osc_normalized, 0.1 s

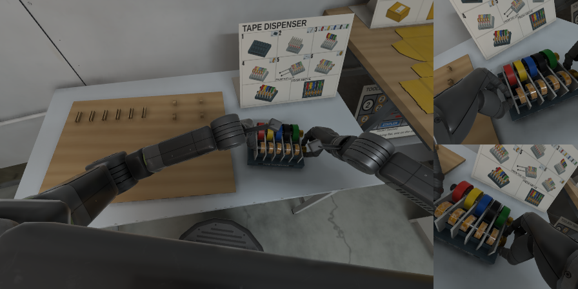R 413 -243 63, 1 14 -99, 100 5 2, 9, tips 15 30 124, 18 64 125, 7 45 63, -10 42 56, -22 42 51. L 408 -69 73, -8 -38 -92, -99 -5 11, 0, tips 18 -36 122, 18 -56 124, 7 -45 64, -10 -42 57, -21 -41 52. Base. Head 7 58. Camera 76 7 622, 50 7 -86, 12 -99 -1

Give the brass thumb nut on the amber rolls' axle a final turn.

[0.005, 0.000, 0.006, 0.000, 0.000, 0.000, 1.00, -0.003, -0.063, 0.013, 0.003, 0.058, 0.014, 0.000, 0.000, 0.000, 0.001, -0.006, 0.001, 0.000, 0.000, 0.000, 0.000, 0.011, 0.017, 0.000, 0.000, 0.000, 0.89, -0.009, 0.094, 0.019, -0.007, -0.105, 0.025, 0.000, 0.000, 0.030, 0.000, -0.003, 0.016, 0.008, 0.004, 0.028, 0.000, 0.000, 0.000, 0.000, 0.000]
